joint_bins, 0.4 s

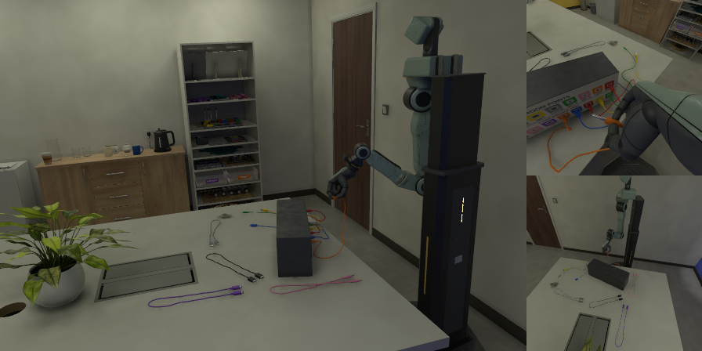R joints -60 -11 138 -3 -97 59, 239 345 949, -35 37 -86, 94 19 -29, 0, tips 23 41 128, 25 67 131, 8 54 76, -13 52 67. Torso joints 692. Base. Camera -1240 1452 1574, 87 -42 -26, -45 -89 -5

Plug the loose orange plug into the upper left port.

83 123 114 55 141 194 0 127 123 130 127 133 130 128 128 127 128 128 128 128 128 128 128
